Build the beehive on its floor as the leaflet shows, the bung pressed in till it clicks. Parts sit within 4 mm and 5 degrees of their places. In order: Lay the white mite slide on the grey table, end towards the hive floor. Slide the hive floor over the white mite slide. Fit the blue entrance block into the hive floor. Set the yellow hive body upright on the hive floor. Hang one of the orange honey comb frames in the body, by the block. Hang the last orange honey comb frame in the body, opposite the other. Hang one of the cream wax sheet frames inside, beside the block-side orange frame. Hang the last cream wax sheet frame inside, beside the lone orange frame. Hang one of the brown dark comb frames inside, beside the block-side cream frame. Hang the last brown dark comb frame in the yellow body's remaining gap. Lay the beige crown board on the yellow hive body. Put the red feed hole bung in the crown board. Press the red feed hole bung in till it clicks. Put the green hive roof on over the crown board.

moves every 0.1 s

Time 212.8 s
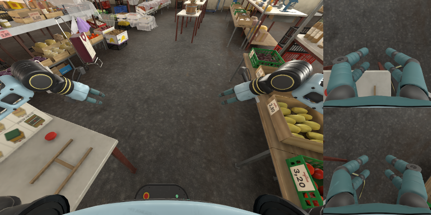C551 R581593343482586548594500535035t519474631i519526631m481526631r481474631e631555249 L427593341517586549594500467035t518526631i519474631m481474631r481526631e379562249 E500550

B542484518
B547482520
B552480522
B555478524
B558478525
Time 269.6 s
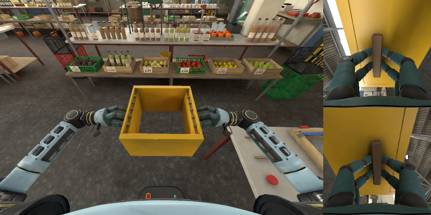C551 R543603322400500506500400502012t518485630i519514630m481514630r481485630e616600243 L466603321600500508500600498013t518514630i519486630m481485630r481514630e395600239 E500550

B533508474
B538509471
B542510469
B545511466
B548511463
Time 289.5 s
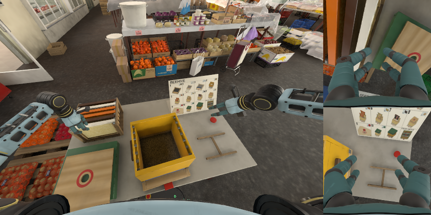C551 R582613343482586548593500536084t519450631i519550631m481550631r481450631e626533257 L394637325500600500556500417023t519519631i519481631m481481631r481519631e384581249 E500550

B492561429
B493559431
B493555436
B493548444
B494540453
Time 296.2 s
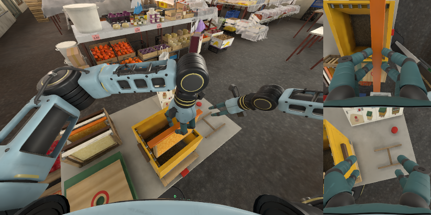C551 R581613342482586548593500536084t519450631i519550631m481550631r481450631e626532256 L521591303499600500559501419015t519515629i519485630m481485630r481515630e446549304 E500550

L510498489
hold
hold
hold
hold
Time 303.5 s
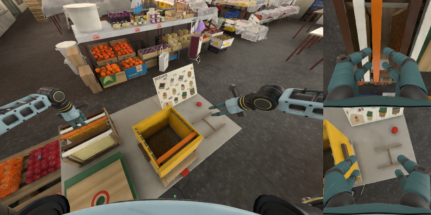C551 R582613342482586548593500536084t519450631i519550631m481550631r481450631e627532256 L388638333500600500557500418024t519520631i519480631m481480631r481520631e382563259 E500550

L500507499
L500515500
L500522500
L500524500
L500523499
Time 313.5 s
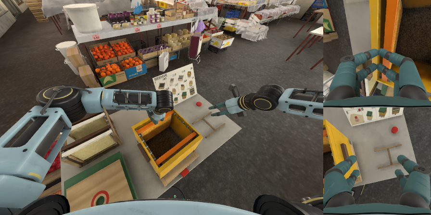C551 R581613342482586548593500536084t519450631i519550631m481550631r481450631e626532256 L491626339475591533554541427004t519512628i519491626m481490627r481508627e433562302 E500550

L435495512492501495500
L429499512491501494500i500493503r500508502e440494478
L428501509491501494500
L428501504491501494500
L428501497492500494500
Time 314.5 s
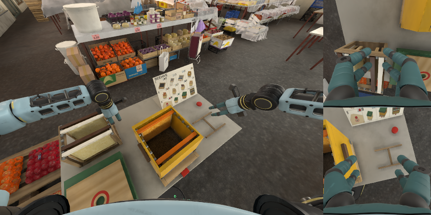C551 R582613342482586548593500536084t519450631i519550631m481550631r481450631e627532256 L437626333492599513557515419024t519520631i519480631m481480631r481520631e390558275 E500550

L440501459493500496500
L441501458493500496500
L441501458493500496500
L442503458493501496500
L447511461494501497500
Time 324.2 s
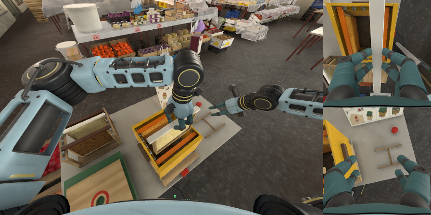C551 R581613342482586548593500536084t519450631i519550631m481550631r481450631e626532256 L519592308500600500560500420015t519515629i519484630m481485630r481515630e443544303 E500550

L499534499
L499546500
L499555499e500523502
L499559499500501499500
L499560498
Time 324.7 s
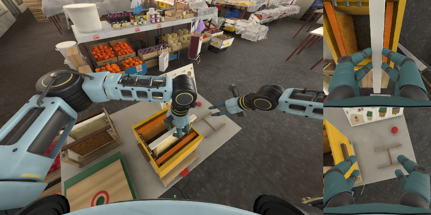C551 R581613342482586548593500536084t519450631i519550631m481550631r481450631e626532256 L519608308500600500560500420015t519515629i519484630m481485630r481515630e443552304 E500550

L498558498
L498551498
L498543498
L499534498
L499527498
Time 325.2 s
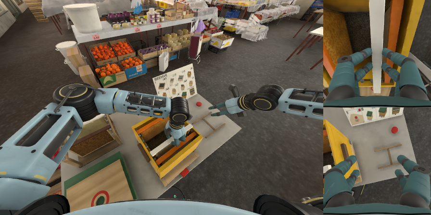C551 R581613342482586548593500536084t519450631i519550631m481550631r481450631e626532256 L519631308500600499559499419015t519515629i519484630m481485630r481515630e444562304 E500550

L499521499e504508499
L499517499
L499512499
hold
hold
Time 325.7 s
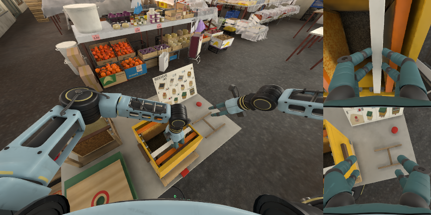C551 R581614342482586548593500536084t519450631i519550631m481550631r481450631e626532256 L519638308500600500559500419015t519515629i519484630m481484630r481515630e445565303 E500550

Lt500472484i500544464
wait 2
Lt500485493i500527486m500526486r500475487
Lt500499500i500499500m500499500r500499500
Lt500502500i500498500m500498500r500502500
Lt500502500i500498500m500498500r500503500
Lt500502500r500502500
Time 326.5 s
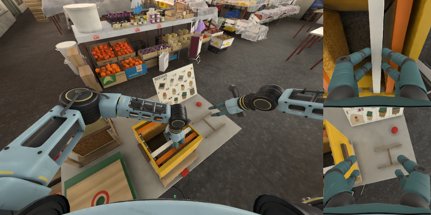C551 R581614342482586548593500536084t519450631i519550631m481550631r481450631e626532256 L519638308500600500559499419020t519517630i519481630m481481631r481517630e445565303 E500550

hold
Lt500502500r500502500
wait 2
L499499498i500501499r500502500
L499498498t500502500m500501499r500503500
L499496498t500503501r500503501
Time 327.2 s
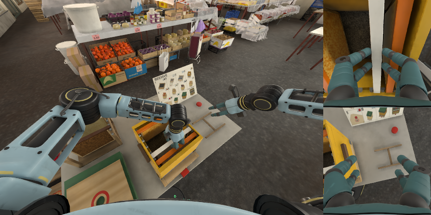C551 R582614342482586548593500536084t519450631i519550631m481550631r481450631e626532256 L519638308500600500559499419021t519518629i519481630m481481630r481518629e445565303 E500550

L499489498
L499480498
L492475504t500499500i500504499m500504499r500496499
L478475515t500488496i500518494m500518493r500481493
L463480525t500501501i500497502m500498502r500501501
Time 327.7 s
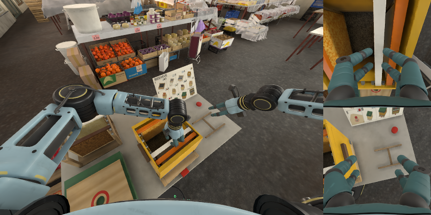C551 R581614342482586548593500536084t519450631i519550631m481550631r481450631e626532256 L517631309500600500559500419015t519517629i519486628m481486628r481515629e441562304 E500550

L451488533t500493499i500509498m500509498r500490497
L444493538t500507503i500490504m500489504r500510504e456490493
L440497540
L439498539
L439498538500501501500
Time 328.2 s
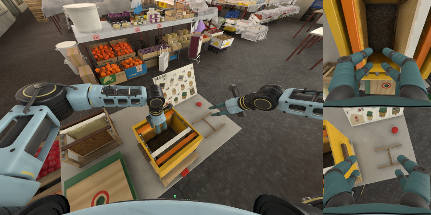C551 R582613342482586548593500536084t519450631i519550631m481550631r481450631e626532256 L496628324501600499559499419022t519520631i519482631m481482630r481518631e424558300 E500550

L437499536
L435499533
L432499529e465496482
L431499525
L430499520
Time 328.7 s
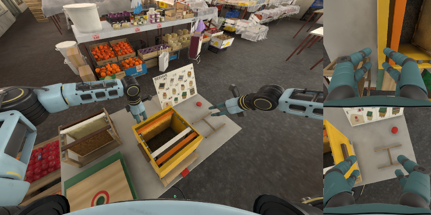C551 R582613342482586548593500536084t519450631i519550631m481550631r481450631e626532256 L470627337500600499558499419024t519520631i519481631m481480631r481520631e409557293 E500550

L429500516501501500500
L428500511
L427500507e468497471
L426499504
L426499501
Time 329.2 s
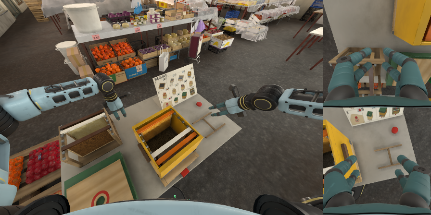C551 R582613342482586548593500536084t519450631i519550631m481550631r481450631e627532256 L442627342501600500557499418024t519520631i519480631m481480631r481520631e396557282 E500550

L427499499
L427500498500501501500
L427500498
L427500498
L427499498
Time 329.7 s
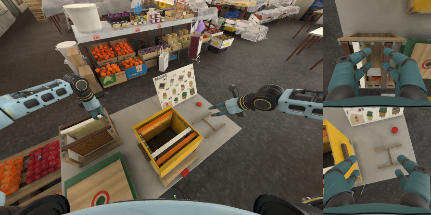C551 R582614342482586548593500536084t519450631i519550631m481550631r481450631e627532256 L413628342501600500557499418024t519520631i519480631m481480631r481520631e387557271 E500550

L427499498e491498485
L430504498e495499492
L436514498
L450522498
L468528498
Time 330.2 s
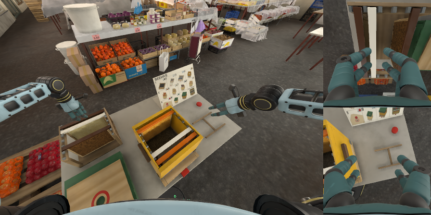C551 R582613342482586548593500536084t519450631i519550631m481550631r481450631e627532256 L386631341501600500557499418024t519520631i519480631m481480631r481520631e385558266 E500550

L484525499
L494516499
hold
hold
hold
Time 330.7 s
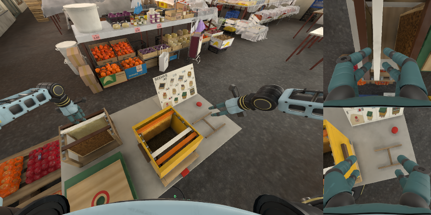C551 R582613342482586548593500536084t519450631i519550631m481550631r481450631e627532256 L382637341500600500557500418024t519520631i519480631m481480631r481520631e386560267 E500550

hold
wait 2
L502499499
L503499499
hold
hold
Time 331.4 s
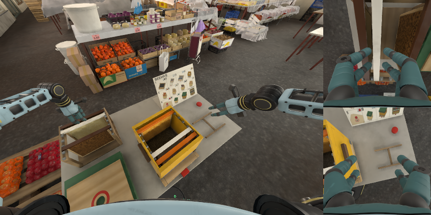C551 R582613342482586548593500536084t519450631i519550631m481550631r481450631e627532256 L383637341500600500557500418024t519520631i519480631m481480631r481520631e386560267 E500550

hold
L500508499
L500517499500501500500
L499524499
L499526499
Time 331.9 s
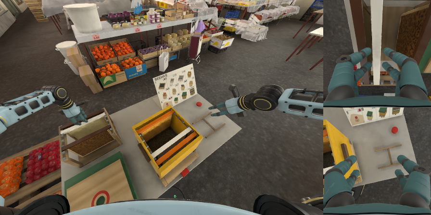C551 R582613342482586548593500536084t519450631i519550631m481550631r481450631e627532256 L382643341500600500556500417024t519520631i519480631m481480631r481520631e387561269 E500550

L499524499
L500519499
L501512499
L500506499
Lm500498501
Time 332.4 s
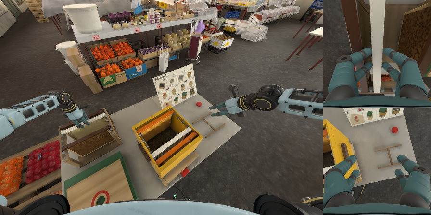C551 R582613342482586548593500536084t519450631i519550631m481550631r481450631e626532257 L382648341500600500556500417022t519520631i519482631m481482630r481520631e388564271 E500550

Lt500495500i500502501m500502501r500496500
Lt500490497i500513496m500513496r500485495
Lt500477489i500532482m500531483r500466481
Lt500469481i500542468m500542469r500456467
Lt500473484i500539472m500538473r500459472
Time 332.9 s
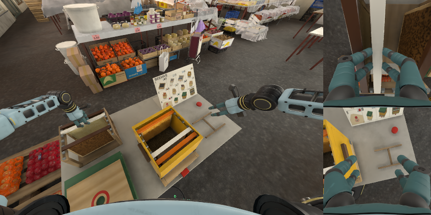C551 R582613342482586548593500536084t519450631i519550631m481550631r481450631e626532256 L382649341500600500556500417015t519516630i519485630m481485630r481516630e388564270 E500550

Lm500538473
Lt500472484i500541469m500540470r500458469
Lt500470482i500543466m500542467r500456466
Lt500469481i500544464m500543465r500455464
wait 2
L500489499
L500476499
L500457499
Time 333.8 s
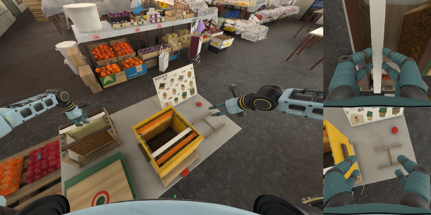C551 R582613342482586548593500536084t519450631i519550631m481550631r481450631e627532256 L382645341500600500556500417015t519516629i519485630m481485630r481516630e388563269 E500550

L500442498e492479490
L501432498
L501427498
L501425499
L501425499
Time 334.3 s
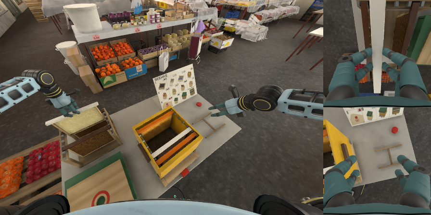C551 R582614342482586548593500536084t519450631i519550631m481550631r481450631e627532257 L382622341500600500556500417015t519516629i519485630m481485630r481516630e384556265 E500550

L503425499
L508427499t500470482r500455465
L525439501e505484507
L543455504e508485513
L560473506499499500500e510489516
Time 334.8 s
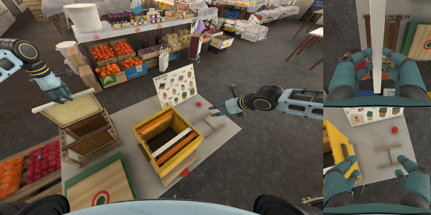C551 R582613342482586548593500536084t519450631i519550631m481550631r481450631e627532256 L391594342500600500556500417015t519516630i519485630m481485630r481516630e385549265 E500550

L569486507e512492519
L573494507500499500500e514494522
L574498507e517496526
L575499506e520495528
L575499505500499499500e523496530
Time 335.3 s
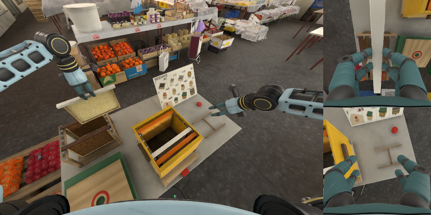C551 R582613342482586548593500536084t519450631i519550631m481550631r481450631e627532256 L419592346499600500557500418015t519516630i519485630m481485630r481516630e390546274 E500550

L575499502e524494528
L575500500
L575500497
L575500494
L574499491500499499500
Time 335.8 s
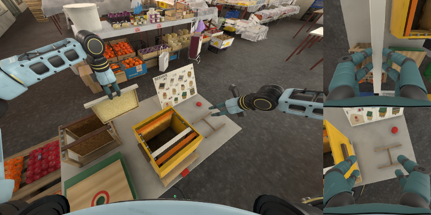C551 R582613342482586548593500536084t519450631i519550631m481550631r481450631e626532256 L449592346500600500558500418015t519516630i519485630m481485630r481516630e400544285 E500550

L574499488e535493525
L573499484
L572499481
L571499478
L570499475500499500500
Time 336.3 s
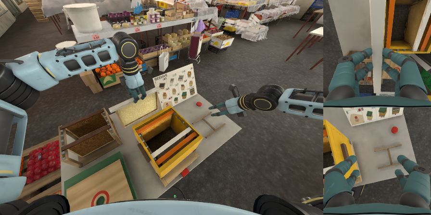C551 R582613342482586548593500536084t519450631i519550631m481550631r481450631e626532256 L475592341500600500558500419015t519516630i519485630m481485630r481516630e415542295 E500550

L568499473
L564500473e543496514
L553500476e537495510
L540500480
L524499487t500471483i500544463m500543464
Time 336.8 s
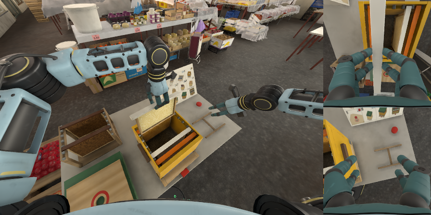C551 R581614342482586548593500536084t519450631i519550631m481550631r481450631e626532256 L501592332499600500559500419015t519516630i519485630m481485630r481516630e430541301 E500550

hold
hold
hold
L499499498500500499500
hold
hold
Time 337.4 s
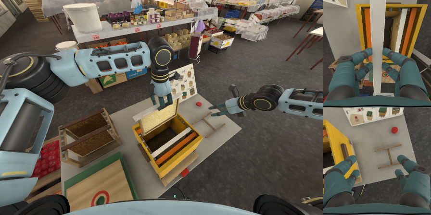C551 R582613342482586548593500536084t519450631i519550631m481550631r481450631e626532256 L503592331500600499559500419015t519516630i519485630m481485630r481516630e432540301 E500550

L499509499
L498520500
L498535500
L498546499
L499554499
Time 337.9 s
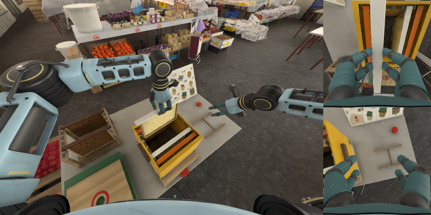C551 R582613342482586548593500536084t519450631i519550631m481550631r481450631e626532256 L503603331500600499559500419015t519516630i519485630m481485630r481516630e432545302 E500550

L498558498e502525503
L499559498501500500500e502525502
L498558498e504523502
L499551498
L499543498
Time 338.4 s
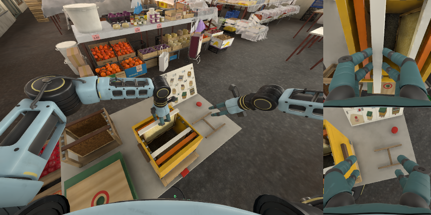C551 R582613342482586548593500536084t519450631i519550631m481550631r481450631e626532256 L503626331499600500559500419015t519516630i519485630m481485630r481516630e433554303 E500550

L499533498
L498526498
L498521499
L499518499
L499512499
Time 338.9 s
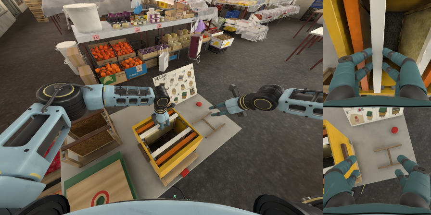C551 R582613342482586548593500536084t519450631i519550631m481550631r481450631e626532256 L503636331500600500559500419015t519516630i519485630m481485630r481516630e434560303 E500550

Li500544462m500544463r500455464
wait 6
L498499499
hold
hold
hold
Lt500484493i500527485m500527485r500473486
Lt500499500i500500501m500499500r500499500
Lt500502500i500498500m500498500r500502500
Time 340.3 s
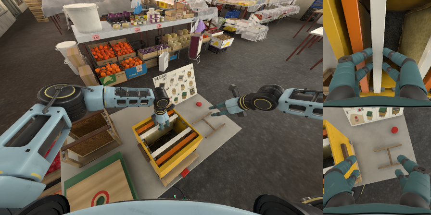C551 R582613342482586548593500536084t519450631i519550631m481550631r481450631e626532256 L502637331500600500559500419016t519517630i519485630m481485630r481517630e434561303 E500550

Lt500502500i500498500m500498500r500502500
hold
hold
Lm500499500
Li500499500
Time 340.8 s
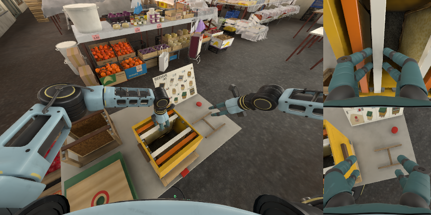C551 R581613342482586548593500536084t519450631i519550631m481550631r481450631e626532256 L502637331500600500559500419021t519520630i519483630m481483630r481520631e434561303 E500550

hold
Lr500499499
L499498499
L499496499
L498489499m500499500
